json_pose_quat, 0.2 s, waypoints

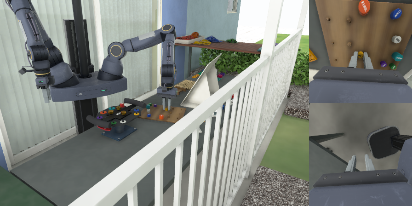R 321 -261 159, 0 0 -100, -96 28 0, 27. L 424 358 24, 0 0 -100, -72 -69 0, 17. Base. Camera 1524 -305 597, -81 43 -39, 47 88 0
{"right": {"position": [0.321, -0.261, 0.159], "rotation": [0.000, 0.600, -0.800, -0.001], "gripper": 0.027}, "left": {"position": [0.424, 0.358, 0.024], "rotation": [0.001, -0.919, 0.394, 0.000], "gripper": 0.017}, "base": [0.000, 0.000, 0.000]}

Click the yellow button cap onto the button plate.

{"left": {"position": [0.425, 0.358, 0.034], "rotation": [0.001, -0.919, 0.394, -0.001], "gripper": 0.000}}
